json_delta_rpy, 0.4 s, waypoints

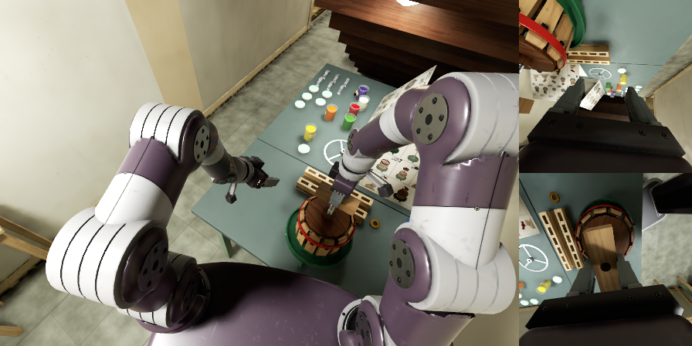R 396 -140 345, -1 1 -100, -92 39 1, 40. L 466 79 295, 52 -42 -74, 62 79 -1, 74. Base. Camera 13 14 966, 56 11 -82, 19 -98 0

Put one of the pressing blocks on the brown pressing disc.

{"right": {"position": {"x": -0.6, "y": -0.4, "z": -66.5}, "rotation": {"roll": 0.0, "pitch": 0.0, "yaw": 0.1}, "grip": 0.31}, "left": {"position": {"x": 0.3, "y": 0.1, "z": -0.2}}, "base": {"forward": 0.1, "left": -0.1, "turn_left": 0.0}}
